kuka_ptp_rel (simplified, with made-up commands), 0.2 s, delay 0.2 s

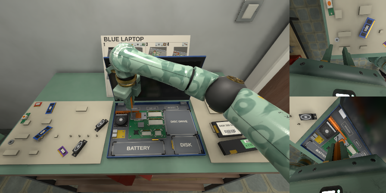R joints 82 -1 -76 74 114 -124 51, 483 54 102, -1 -1 -100, 90 -43 0, 16. L joints 104 93 -107 104 116 -95 22, 363 531 82, 0 0 -100, -30 -95 0, 32. Torso joints 322. Base. Head -1 47. Camera 151 -1 508, 68 -1 -73, -1 -100 0

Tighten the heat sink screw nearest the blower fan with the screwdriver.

R: PTP_REL {A1 2.53, A2 0.70, A3 -3.60, A4 0.15, A5 1.17, A6 4.76, A7 21.51}
R: GRIP(10.6)
L: PTP_REL {A1 -0.02, A2 -0.06, A3 -0.02, A4 -0.09, A5 0.01, A6 0.03, A7 -0.04}
